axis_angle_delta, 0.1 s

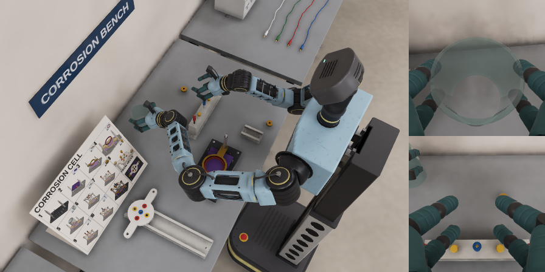R 555 -74 1047, 76 7 -64, 9 -100 0, 38, tips 19 -27 131, 19 27 131, -19 27 131, -19 -27 131. L 711 129 960, 82 -2 -58, -2 -100 1, 74, tips 19 45 131, 19 -45 131, -19 -45 131, -19 45 131. Base. Camera 49 750 2329, 25 -43 -87, -84 -54 3

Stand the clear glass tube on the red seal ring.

right position: -0.1 0.0 0.0; gripper: 3.7; middle: 0.0 0.1 0.0; ring: 0.0 0.0 0.0
left position: -6.5 -0.7 4.3; rotation: 0.04 -0.02 1.00 9.6; gripper: 5.9; thumb: 0.0 -2.6 -0.3; index: 0.0 4.0 -0.7; middle: 0.0 4.1 -0.8; ring: 0.0 -3.9 -0.7
base: 0.0 0.0 0.0
